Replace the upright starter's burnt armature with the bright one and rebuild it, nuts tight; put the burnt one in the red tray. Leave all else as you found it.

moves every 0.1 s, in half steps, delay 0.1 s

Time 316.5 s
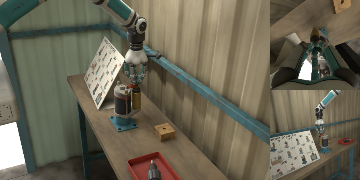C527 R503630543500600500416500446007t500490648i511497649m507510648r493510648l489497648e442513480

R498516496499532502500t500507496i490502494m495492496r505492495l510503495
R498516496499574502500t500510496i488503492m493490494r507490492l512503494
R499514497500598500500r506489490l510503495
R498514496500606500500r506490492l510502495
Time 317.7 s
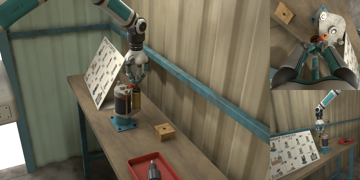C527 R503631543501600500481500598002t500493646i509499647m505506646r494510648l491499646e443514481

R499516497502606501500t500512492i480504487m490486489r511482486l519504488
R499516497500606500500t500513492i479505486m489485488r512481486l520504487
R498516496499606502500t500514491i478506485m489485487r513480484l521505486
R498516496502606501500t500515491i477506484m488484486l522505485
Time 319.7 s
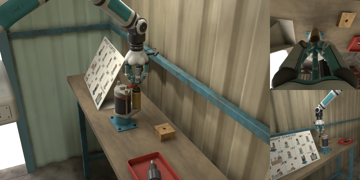C527 R503631543500600500449500414008t500489645i512496646m505508644r492512646l489498645e443515481

R498492496500444500500m507508503l491496502
R496492495501410498500i503499501m503503501l496499501
R498496496501398498500
R499498497500396500500
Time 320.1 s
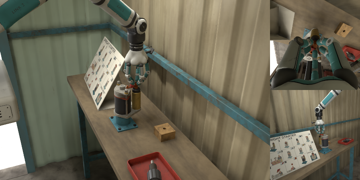C527 R503631543500600500492500400027t500478647i520494646m513517647r487517647l479493647e443514481

R499498497499396502500
R499498497500396500500
R499498497502396501500
R499498497502396501500
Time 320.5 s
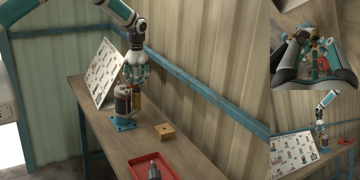C527 R503631543500600500566500425027t500478647i520493647m513517647r487517647l479494647e443514481

R499498497500396500500
R499498497500394500500
R499498497500394500500
R500498496500396500500
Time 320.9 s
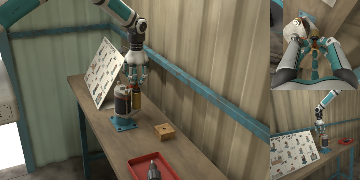C527 R503631543500600500600500495027t500478647i520493647m513517647r487517647l479494647e443514481

R498498496500396500500
R498498496500396500500
R499498497500396500500
R499498497500396500500
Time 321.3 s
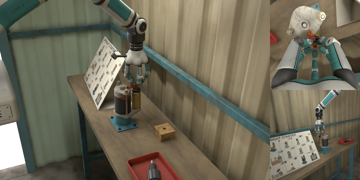C527 R503631543500600500574500567027t500478647i520493647m513517647r487517647l479494647e442514481

R499498497500396500500
R499496497500396500500
R499496497500396500500
R498498496500396500500
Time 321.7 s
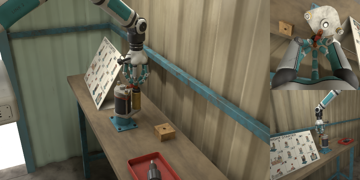C527 R503631543500600500504500600027t500478647i520493647m513517647r487517647l479494647e443514480

R498498496500396500500
R499498497500394500500
R499498497500394500500
R499498497500396500500
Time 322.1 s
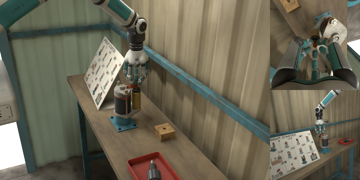C527 R503631543500600500431500573027t500478647i520493647m513517647r487517647l479494647e442514480

R499498497500396500500
R498498496500396500500
R498498496500396500500t500502500i498500500m499499500r501499500l502500500
R499498497502396501500t500506500i495501500m497496500r503496500l505501500
